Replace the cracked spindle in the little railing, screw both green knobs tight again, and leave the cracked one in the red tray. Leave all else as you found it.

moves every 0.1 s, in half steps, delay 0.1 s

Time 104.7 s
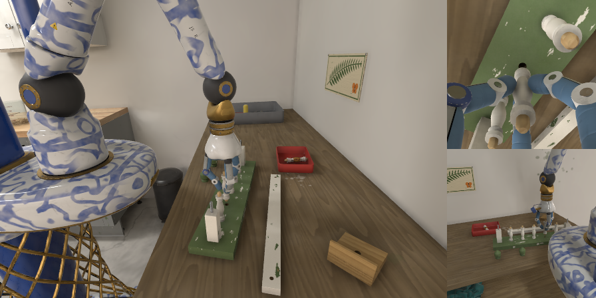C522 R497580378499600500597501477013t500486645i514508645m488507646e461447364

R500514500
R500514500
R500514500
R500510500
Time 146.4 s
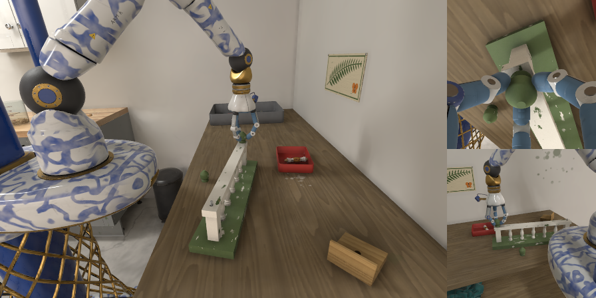C522 R512566438499600500519500402024t500480646i517510646m483510646e463453398

R500498500499618498500
R500496500500610500500t500511495i485495493
R500496500500568500500
hold
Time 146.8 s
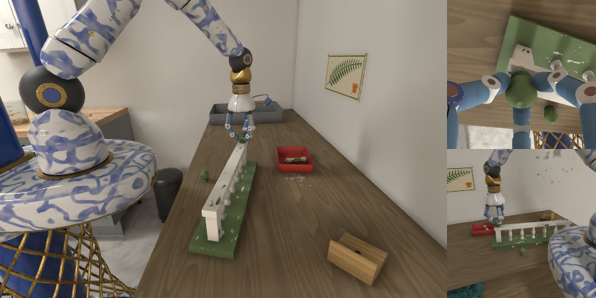C522 R513566438499600500448499414024t500480646i517510646m483510646e460453404

Rt500509496i488496494m511491494
Rt500507497i490497496m508493496
hold
Rm509493495
R499496498
R499494498
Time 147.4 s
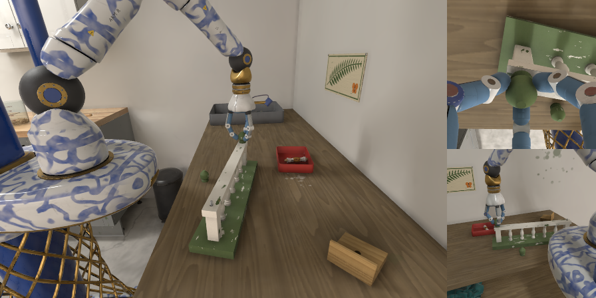C522 R512566438499600500448499415024t500480646i517510646m483510646e459453404

hold
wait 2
Rt500504499i495498498m505496498
R500496500500494500500t500499500i500499500m501500500
R500496500500484500500i501500500m499500500
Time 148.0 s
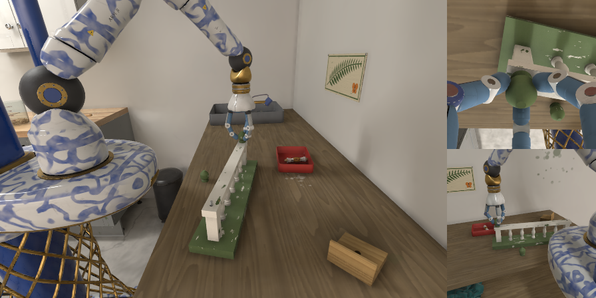C522 R512566438499600500448499414025t500479646i517511646m482510646e459453404

R499498498500468500500t500499500i502501500m499501500
R499498498500434500500t500498499m499501499
R500498500500400500500i502501500m498502500
R501498502500386500500t500498500m498501500e521504466
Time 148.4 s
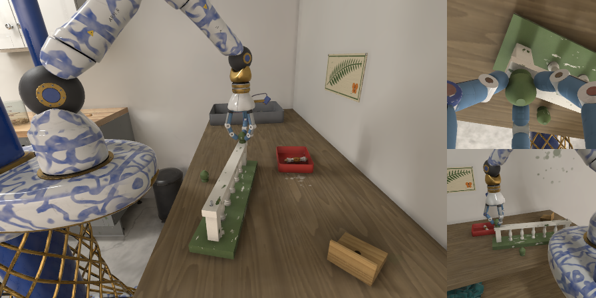C522 R512565438499600500484499401029t500477646i519512646m481511646e461453400

R501500502500382500500i502501500m498502500
R500500500501382502500i502501500m498501500
R500498500501384502500
R500498500500384500500t500499500
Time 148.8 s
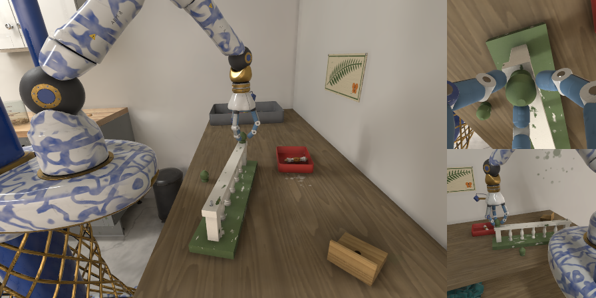C522 R513565438499600500567500426034t500475646i521513646m478512646e466454394

R500500500500382500500
R500500500500382500500
R500500500500384503500e524514466
R499500498500384503500
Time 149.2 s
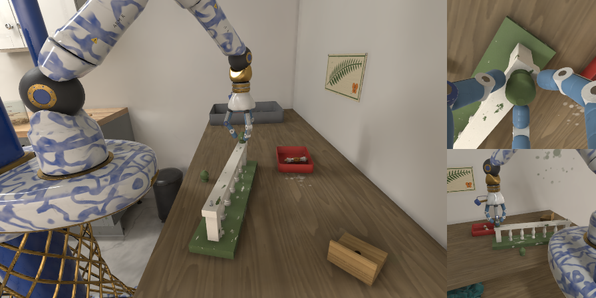C522 R513565438500600500600500505035t500474646i522513646m478513647e470456387

R502500499500384500500
R500500500500382500500
R498500501501382502500
R499502498501384502500e522522468
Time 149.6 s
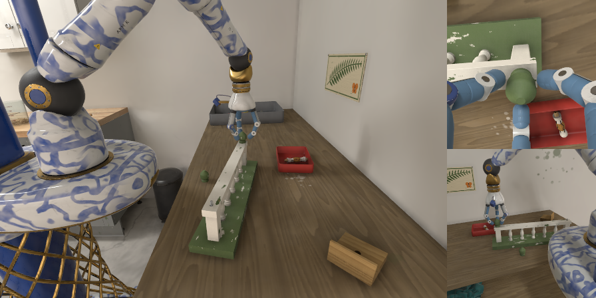C522 R513565438500600499567501574035t500474646i522513646m478513647e473458383

R499500498500384500500
R500500500500384500500
R500500500500384500500
R500500500501382502500e522530470
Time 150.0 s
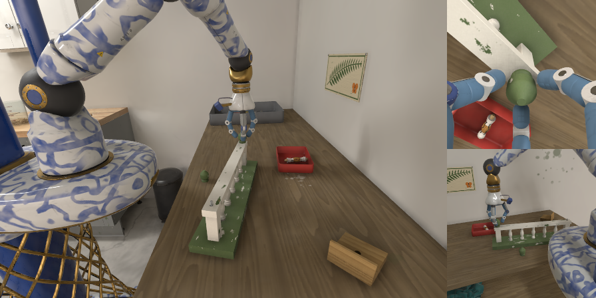C522 R513565438499600500475500597035t500474646i522513646m478513647e478464375

R497500500501382502500
R500502500500384500500
R500502500500384500500
R500500500500382500500e517532477
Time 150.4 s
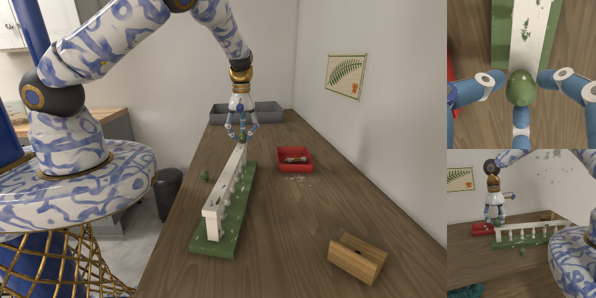C522 R513565438499600500409499541035t500474646i522513646m478513647e482470370

R499500498500390500500
R499500498500432500500
hold
hold
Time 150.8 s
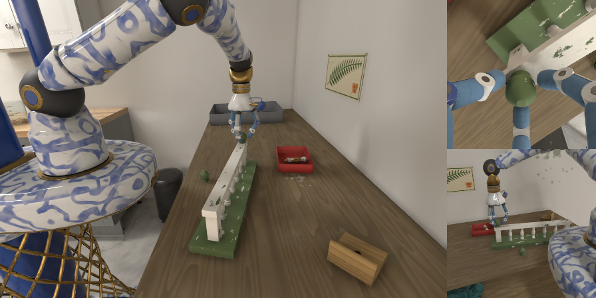C522 R513565438499600499402499479035t500474646i522513646m478513647e484474367

hold
R500500500500500500500
Rt500502500i498499500m502499500
R500502500500502500500t500504500i496498500m504498500
R500502500501504502500t500504500m504498500
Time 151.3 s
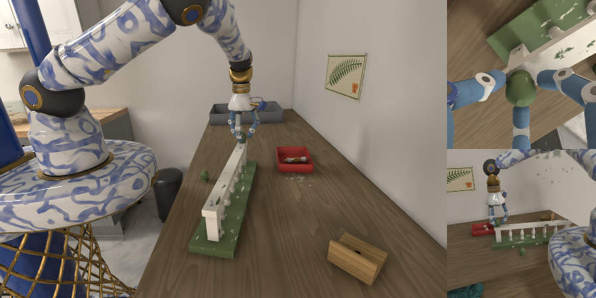C522 R513565438499600499402499479032t500476646i521512646m479512647e484474367

R500500500501506502500t500504500i496498500m504498500
R500500500500508500500t500501500i499499500m502499500
R500502500500514500500t500503499i495497498m506497498
R500502500500528500500t500507497i491495495m509494495
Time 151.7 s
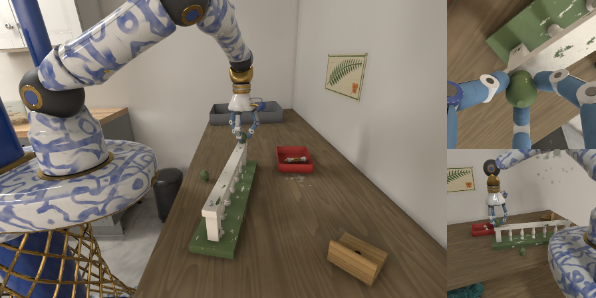C522 R513565438499600500401499486027t500478646i519511647m482511647e484474368

R500502500499564498500t500508497i489494495m510494495
R500500500499598498500t500507497m509493495e490478516
R502500499500614500500i490496496
R502500499500618500500
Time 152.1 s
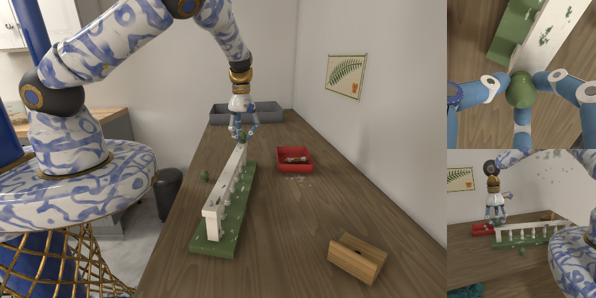C522 R513566438499600500413499549025t500479646i518510646m483511646e482470371

R500498500498618501500
R500498500498618501500
R502498499499618498500e483478523
R500498500499616498500
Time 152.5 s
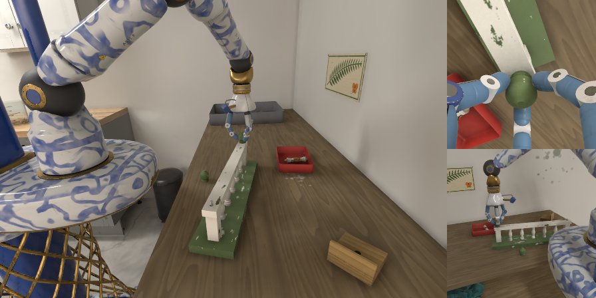C522 R513566438499600500483500599025t500479646i518510646m483511646e478464376

R499498498500616500500
R499498498500618500500i490497496m508492496
R499498498500618500500
R500498500500618500500
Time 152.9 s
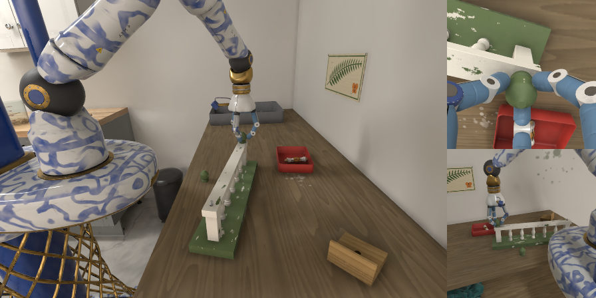C522 R513566438499600500566500575025t500479646i518510646m482511646e473459382

R500498500498618501500
R499498498498616501500e483488526
R499498498499616498500
R499498498499618498500
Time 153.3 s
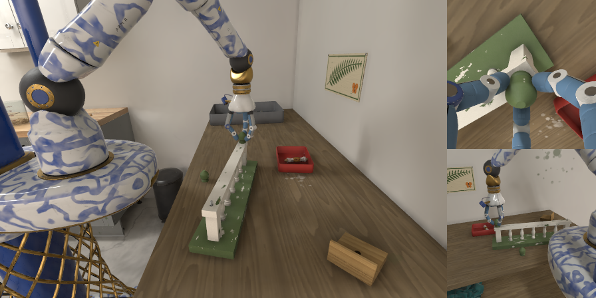C522 R513566438499600500600501496025t500479646i518510646m482510646e469456389

R499498498500618500500
R500498500500616500500
R500498500499616498500e484492524
R500498500499618498500
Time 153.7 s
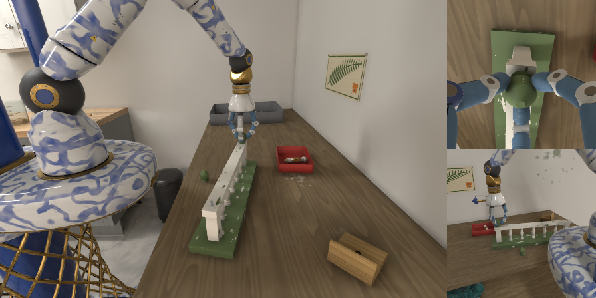C522 R513566438499600500560500420025t500479646i518510646m483510646e465454395

R500498500500618500500
R500498500500618500500
R500498500500618500500i489499496m506491495
R497498500499608498500
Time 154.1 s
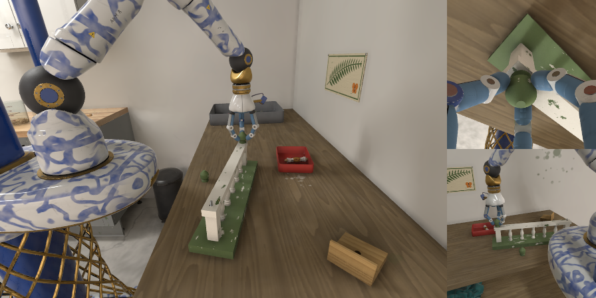C522 R513566438499600500486500401025t500479646i519508646m484512646e462453400

R497498500499568498500i488502496m505487495
Rt500508497i491499496m504488496
R502500499500504500500
hold
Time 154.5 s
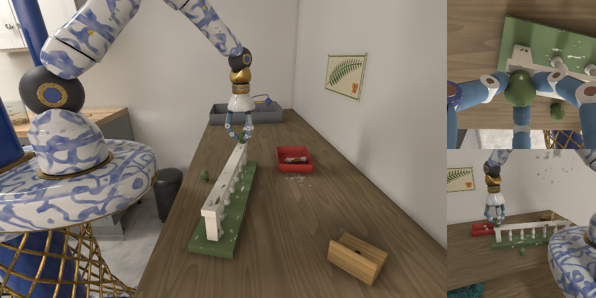C522 R512566438499600500448499415024t500478646i517509646m483510645e459453404

hold
Ri489499497m505492497
hold
R500502500
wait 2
Rt500506498i492499497m504494497
Rt500502499i497500499m502498499
Rt500499500i501500500m499500500
Rt500499500i501501500m499501500
Rt500498500i501501500m498501500
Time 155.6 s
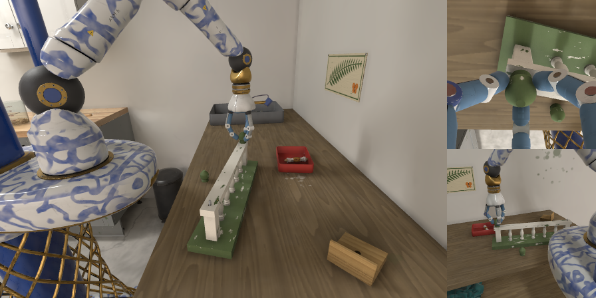C522 R513566438499600500448499415027t500477646i519510646m482510646e459453404

Rt500498500i502501500m498501500
Rt500494500i506504500m494503500
Rm494503500
Rm495503500
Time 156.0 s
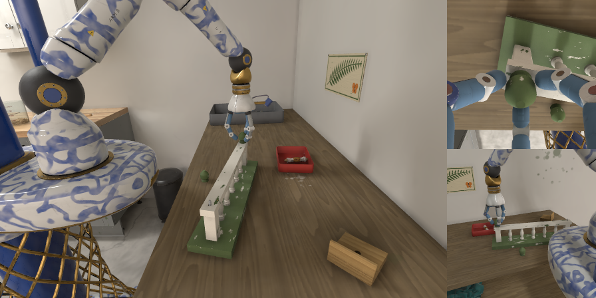C522 R513566438499600500448499415037t500472646i523513646m477512646e460453404

hold
Rm499501500
Rm499501500
Rm500501500
Rm500501500
Rm500500501
R500496500500498500500
R499474498500490500500
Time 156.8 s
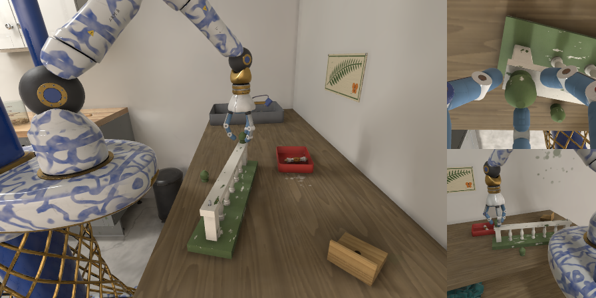C522 R513566438499600500448499415042t500471646i525514646m474515646e459453404

R493454495500474500500
R473454487500442500500
R453466477500410503500
R439484466500396503500e474464448
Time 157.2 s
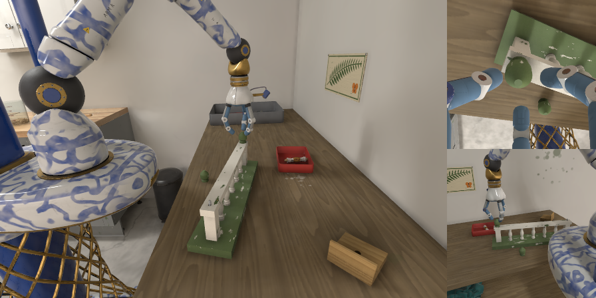C522 R509558436499600500478500402042t500471646i525514646m474515647e454446398

R430500462500394500500e472468450
R426508461498394501500
R425510462500394503500
R428518462500394503500
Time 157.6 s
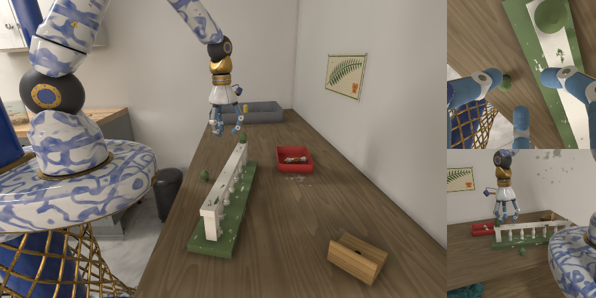C522 R493558428500600499555499417042t500471646i525514646m474515647e448440388

R433530463500394503500
R445548471500394503500
R459560477500394503500
R475564487501394502500
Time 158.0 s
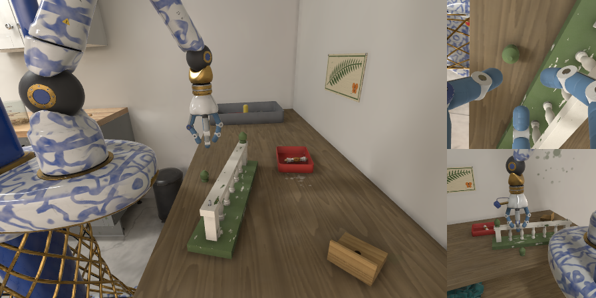C522 R480566420499600499598501482042t500471646i525514646m474514647e449440384

R489560496501394502500e557532496
R496550498501396502500e556534491
R499538498501402502500e545530490
R500520500500438500500e524518495
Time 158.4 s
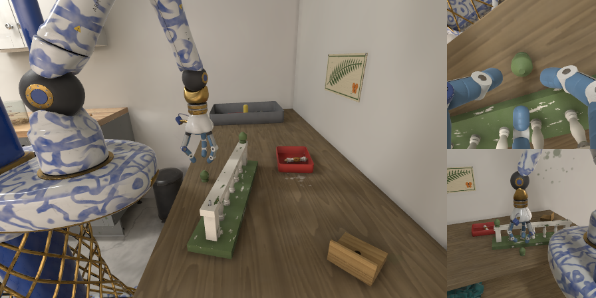C522 R478578419498600500581502558042t500471646i525514646m474514647e460446383

R500506500
hold
hold
R502524499
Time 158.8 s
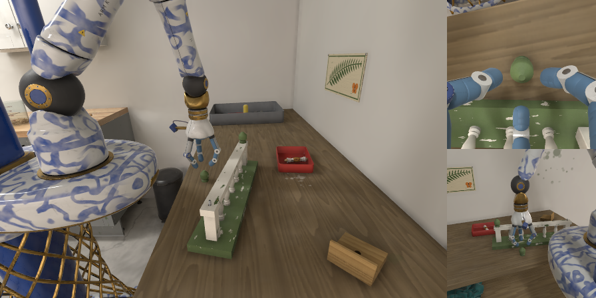C522 R478580419499600499569501572042t500471646i525514646m474514647e461447382

R503550500502500499500
R503556500
R502546499
R500526497
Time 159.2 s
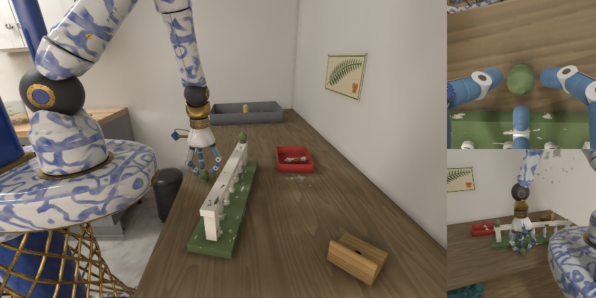C522 R478589419499600500569501572042t500471646i525514646m474514647e466452388

R500508500
hold
hold
Rt500502500i498499500m503499499
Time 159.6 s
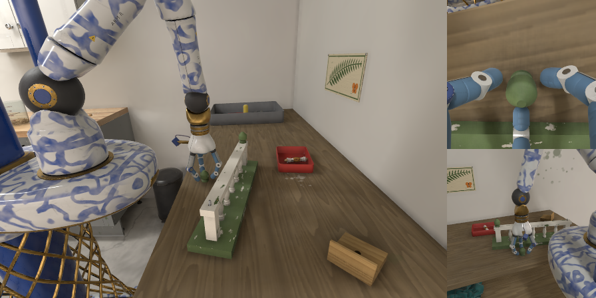C522 R478592419499600500570501572042t500471646i525514646m474514647e467454390

Rt500507500i493496500m505497499
Rt500510500i491495500m505498500
Rt500504500i496498500m504498500
Rt500504500i496498500m503498500
Rm504498500
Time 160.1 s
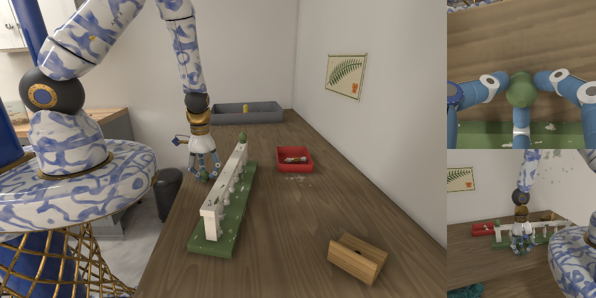C522 R478592419499600500570501572029t500479646i519511646m479512646e467454391

Rt500499500i499500500m500499500
Rt500504498i494496497m506496497
Rt500509496i488493494m512493494
Rt500513494i484491491m516491491
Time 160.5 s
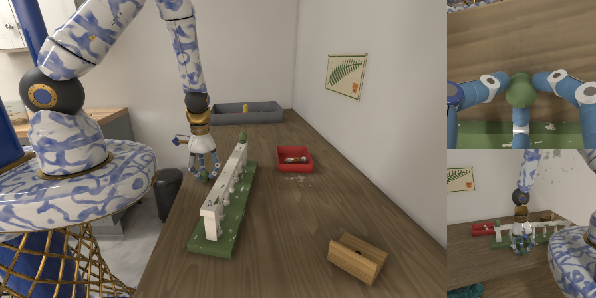C522 R478592419499600500570501572025t500480646i517510646m481510646e467454390

R500494500500498500500t500512495m515492493
R500470500500484500500
R500442500500470500500
R499410498501454502500
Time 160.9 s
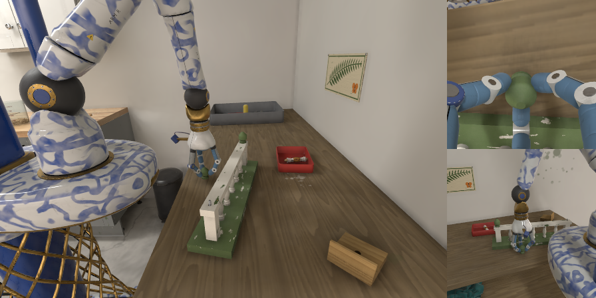C522 R478585419500600500561500579024t500481646i516510646m482510646e464450385

R500388494501440502500
R503382473500436500500
R506392449500434500500
R513430414500434503500
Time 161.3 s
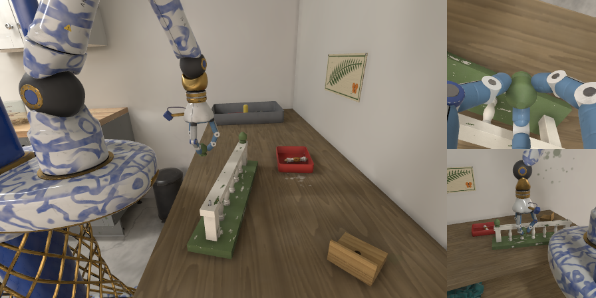C522 R479564415500600500525500597023t500481646i516510646m482510646e454441371

R520470385500434503500e456490416
R522492370501434502500e467502413
R520500367500436500500e468508414
R518504368499436498500
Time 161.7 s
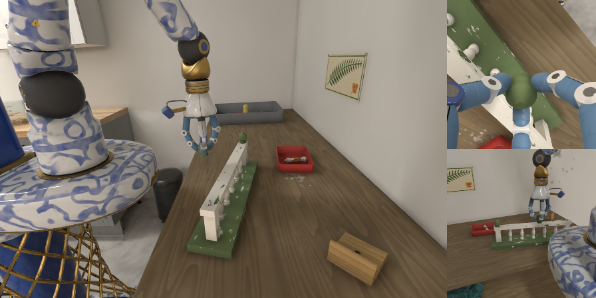C522 R483558387499600501470499595023t500481646i516510646m482510646e440438348

R519504370499434498500
R520502374497434500500
R518504384497438500500
R514510409499456498500
